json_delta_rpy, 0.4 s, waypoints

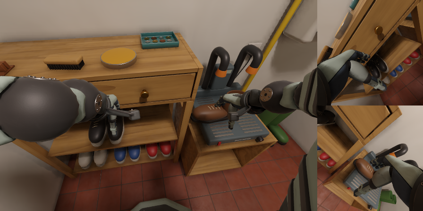R 396 -284 282, 0 0 -100, 100 0 0, 81, tips 13 -10 103, 18 89 104, 3 90 105, -11 90 102. L 398 81 326, 0 0 -100, -100 0 0, 81, tips 13 10 103, 18 -89 104, 3 -89 105, -11 -90 102. Camera 131 -12 656, 67 -10 -73, -15 -99 0

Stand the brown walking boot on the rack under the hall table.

{"right": {"position": {"x": -0.2, "y": 0.2, "z": -0.6}}, "left": {"position": {"x": -0.4, "y": 0.3, "z": 5.2}}}
